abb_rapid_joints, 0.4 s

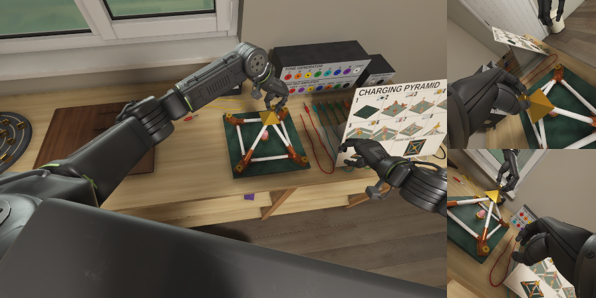R joints 34 84 -67 124 8 -19 67, 453 -279 193, 31 14 -94, 86 39 34, 20, tips 12 23 104, 20 56 105, 6 55 105, -8 34 56, -18 33 50. L joints 58 9 -56 69 65 -67 -26, 580 -55 210, 0 0 -100, -34 94 0, 9, tips 13 -27 104, 21 -47 105, 5 -50 105, -8 -36 47, -18 -35 43. Torso joints 822. Base. Head 12 60. Camera 119 12 695, 49 11 -87, 21 -98 0
T_ROB_R: MoveAbsJ [33.7,84.0,-67.5,123.5,7.5,-18.9,67.3], vmax, fine, tool0;
T_ROB_R: g_MoveTo 19.8;
T_ROB_R: Set_thumb [12.4,23.1,104.0];
T_ROB_R: Set_index [20.3,55.8,105.1];
T_ROB_R: Set_middle [5.7,55.3,105.0];
T_ROB_R: Set_ring [-8.3,33.7,55.5];
T_ROB_R: Set_little [-17.6,32.5,50.2];
T_ROB_L: MoveAbsJ [57.9,9.1,-56.2,68.8,65.3,-66.7,-25.8], vmax, fine, tool0;
T_ROB_L: g_MoveTo 9.1;
T_ROB_L: Set_thumb [13.3,-27.1,104.2];
T_ROB_L: Set_index [20.6,-47.3,105.2];
T_ROB_L: Set_middle [5.1,-50.5,104.8];
T_ROB_L: Set_ring [-8.3,-35.6,47.1];
T_ROB_L: Set_little [-18.3,-34.8,42.7];
Set_torso [821.8];
Set_base [0.0,0.0,0.0];
Set_head [12.1,60.0];

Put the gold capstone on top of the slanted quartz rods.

T_ROB_R: MoveAbsJ [33.7,84.0,-67.5,123.5,7.5,-18.9,67.4], vmax, fine, tool0;
T_ROB_R: g_MoveTo 20.1;
T_ROB_R: Set_thumb [12.4,22.2,104.5];
T_ROB_R: Set_index [20.3,56.4,105.6];
T_ROB_R: Set_middle [5.7,55.2,105.0];
T_ROB_R: Set_ring [-8.4,33.7,55.6];
T_ROB_R: Set_little [-17.8,32.7,49.8];
T_ROB_L: MoveAbsJ [57.8,8.8,-56.3,68.4,65.3,-66.2,-26.0], vmax, fine, tool0;
T_ROB_L: g_MoveTo 0.0;
T_ROB_L: Set_thumb [15.5,-43.2,98.8];
T_ROB_L: Set_index [17.7,-38.4,101.7];
T_ROB_L: Set_middle [5.1,-42.1,101.1];
T_ROB_L: Set_ring [-8.4,-35.8,46.9];
T_ROB_L: Set_little [-17.8,-34.0,43.3];
